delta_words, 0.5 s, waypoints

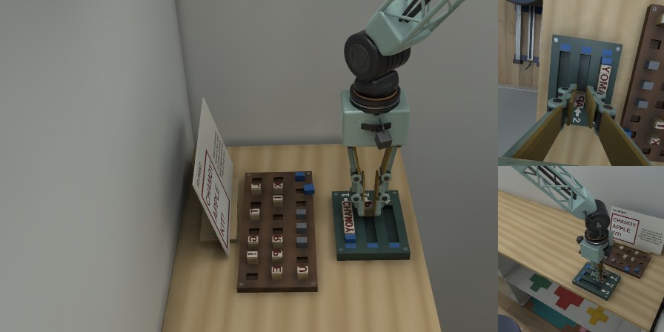R 186 911 1068, 0 100 -1, -100 0 4, 19. Base. Camera 1850, -4 60 80, 100 6 0

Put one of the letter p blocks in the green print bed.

R down 11 away 1 tipaway 0 close 8 B500500500
